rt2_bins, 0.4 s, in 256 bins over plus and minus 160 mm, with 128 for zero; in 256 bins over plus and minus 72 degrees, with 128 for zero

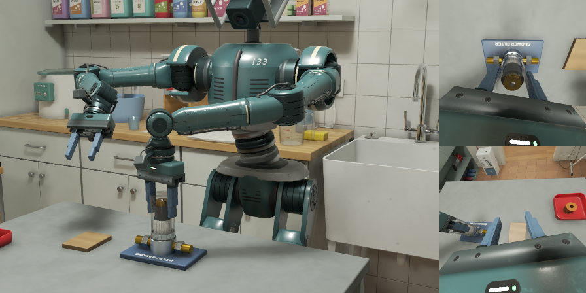R 539 -246 228, 74 21 -64, 26 -96 0, 50. L 539 -9 117, 0 0 -100, -19 -98 0, 56. Base. Camera 1612 688 528, -87 -44 -20, -45 89 0

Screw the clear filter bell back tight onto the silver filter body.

0 128 128 128 128 128 128 139 128 128 128 128 127 128 101 128 128 128
